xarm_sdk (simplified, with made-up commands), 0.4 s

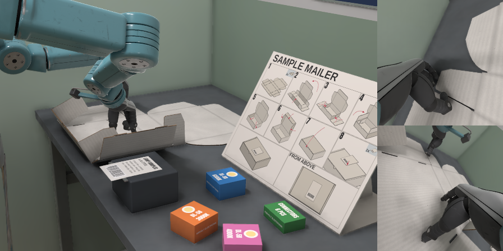R 490 6 22, 0 0 -100, 90 44 0, 65, tips 16 -8 124, 16 101 125, 6 44 75. L 631 264 1, -12 -12 -99, -69 -70 17, 24, tips 16 -20 106, 16 -75 107, 6 -43 74. Base. Camera -133 -1095 533, 57 74 -36, 79 -61 0
right.set_servo_cartesian([490.1, 6.2, 21.9, -179.9, 0.0, 115.9])
right.set_gripper_position(577)
right.move_thumb(16.4, -7.7, 124.4)
right.move_index(15.7, 101.2, 125.2)
right.move_middle(6.2, 43.6, 74.7)
left.set_servo_cartesian([631.1, 264.5, 0.5, 170.1, -0.1, -44.3])
left.set_gripper_position(217)
left.move_thumb(16.2, -19.7, 106.2)
left.move_index(16.3, -74.9, 107.4)
left.move_middle(5.9, -43.4, 74.3)
base.move(0.0, 0.0, 0.0)

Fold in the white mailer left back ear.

right.set_servo_cartesian([488.3, -6.2, 4.2, -179.8, -0.1, 115.9])
right.set_gripper_position(625)
right.move_thumb(15.5, -11.9, 123.4)
right.move_index(15.4, 105.7, 124.1)
right.move_middle(6.1, 43.5, 75.0)
left.set_servo_cartesian([628.2, 254.8, -2.0, 169.8, 0.0, -44.4])
left.set_gripper_position(218)
left.move_thumb(16.2, -19.1, 106.2)
left.move_index(16.4, -74.6, 108.1)
left.move_middle(5.9, -43.4, 74.8)
